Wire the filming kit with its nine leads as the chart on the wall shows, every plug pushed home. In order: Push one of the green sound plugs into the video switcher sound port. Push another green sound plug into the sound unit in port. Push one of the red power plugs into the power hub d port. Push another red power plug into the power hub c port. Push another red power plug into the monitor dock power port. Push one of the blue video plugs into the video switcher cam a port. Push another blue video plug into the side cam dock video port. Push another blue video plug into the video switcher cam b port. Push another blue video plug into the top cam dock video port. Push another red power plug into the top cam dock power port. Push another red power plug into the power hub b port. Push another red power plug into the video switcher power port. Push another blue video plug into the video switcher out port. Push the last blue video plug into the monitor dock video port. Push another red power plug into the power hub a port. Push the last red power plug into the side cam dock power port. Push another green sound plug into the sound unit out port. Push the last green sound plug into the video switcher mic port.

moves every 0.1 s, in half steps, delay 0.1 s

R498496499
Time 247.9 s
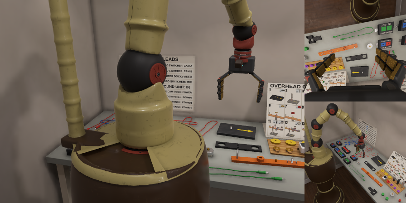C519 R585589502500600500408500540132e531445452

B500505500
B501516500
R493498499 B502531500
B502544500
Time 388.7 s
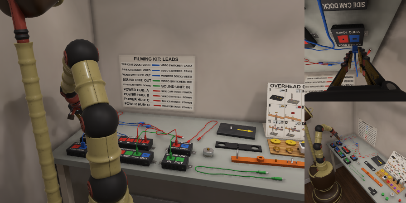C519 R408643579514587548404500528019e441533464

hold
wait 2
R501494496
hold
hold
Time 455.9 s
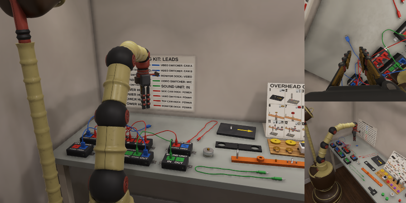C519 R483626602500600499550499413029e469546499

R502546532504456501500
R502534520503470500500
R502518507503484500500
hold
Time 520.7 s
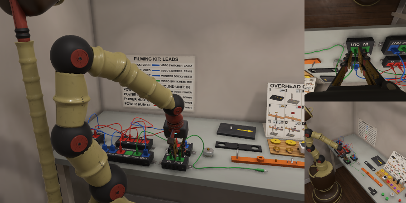C519 R522645500509594534404499527021e446526422

R496406476464498510500
R502406481464498510500
R520416485467490510500
R540432488474478507500
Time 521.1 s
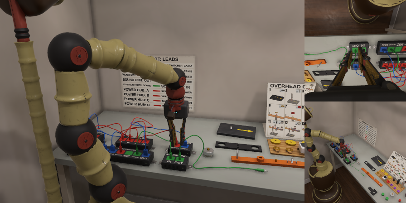C519 R522624494502600508403500524021e448524422

R562462493483470505500
R572484496492466501500
R577498497497462500500
R577500497500462500500
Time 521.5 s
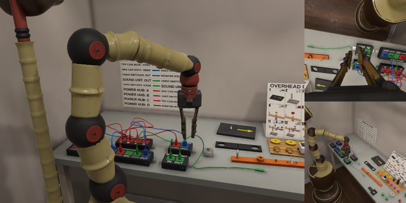C519 R536619494499600500400499501021e458523432

R577502497501462498500
R575502498500462497500
R575502498500462497500
R575502498500464497500
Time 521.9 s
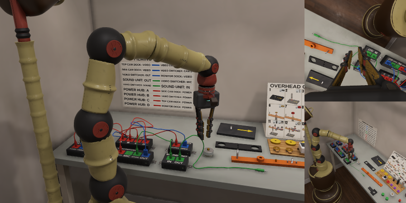C519 R550620493499600500403499477021e466523437

R575502498500464497500
R575500498500462497500
R574500497501462498500
R572502499501462498500
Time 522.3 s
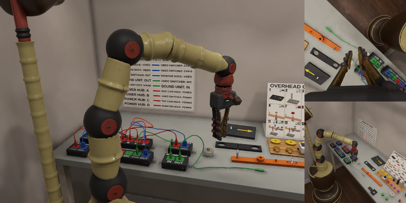C519 R567621493499600500413499451021e478525443

R572502499501464498500
R572502499500464497500
R574502497501462496500
R571504497501462496500
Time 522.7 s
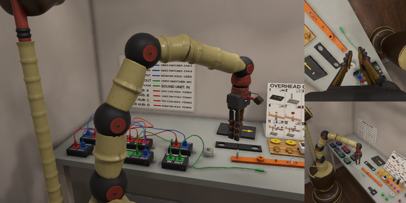C519 R585622493499600500432499427021e494530449

R565510498501464498500
R560522499501464498500
R551538497500464497500
R541548497500464497500
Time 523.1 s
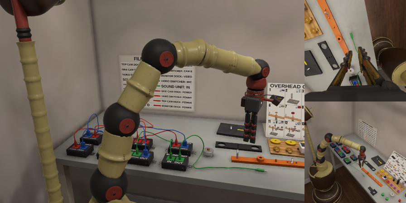C519 R598627493499600500454500411021e506535452

R530544498500470497500
R520534498501478498500
R508516499501488498500
hold
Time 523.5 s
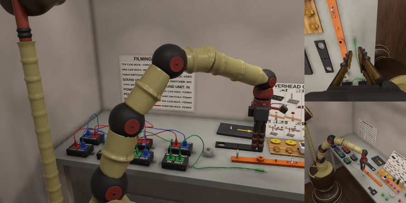C519 R603635493499600500469500405021e511538453

hold
hold
R498498499
hold
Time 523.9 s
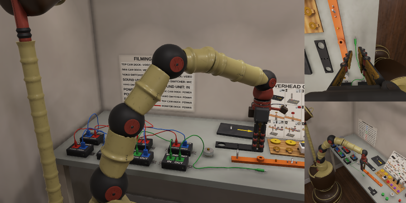C519 R604635493500600500470500405021e511538453

R496498499
hold
hold
hold
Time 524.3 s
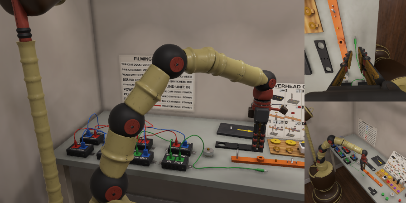C519 R603635493500600500469500405021e511538453

hold
R502520497
R508546493
R508566493
R505570497
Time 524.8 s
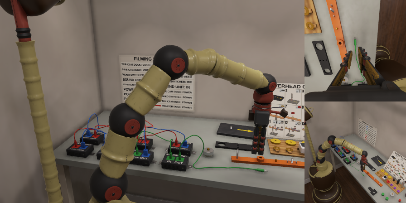C519 R605642492499600500470500405021e514541454

R498566499
R496558499
R496544499
R497536498
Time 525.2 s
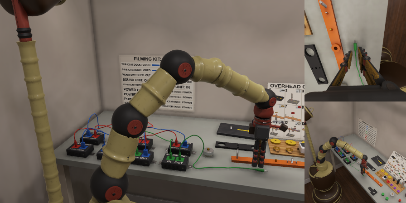C519 R605655492499600500470500405021e517543455

R497524498
R498514499
hold
R497502500
